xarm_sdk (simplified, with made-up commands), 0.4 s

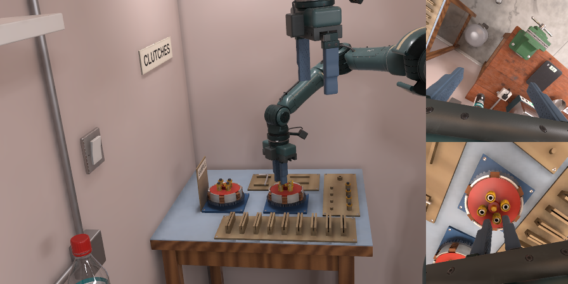R 407 -419 91, 0 0 -100, -38 93 0, 19. L 517 212 537, 0 0 -100, 0 100 0, 110. Base. Camera 823 1022 724, -14 -94 -31, -98 18 -9
right.set_servo_cartesian([406.7, -418.8, 90.8, -179.9, 0.1, -157.7])
right.set_gripper_position(150)
left.set_servo_cartesian([516.6, 212.5, 537.4, 180.0, 0.1, -180.0])
left.set_gripper_position(850)
base.move(0.0, 0.0, 0.0)

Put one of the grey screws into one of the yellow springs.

right.set_servo_cartesian([339.9, -377.8, 93.2, -179.8, -0.2, -156.6])
left.set_servo_cartesian([516.4, 212.6, 537.4, 180.0, 0.1, -180.0])
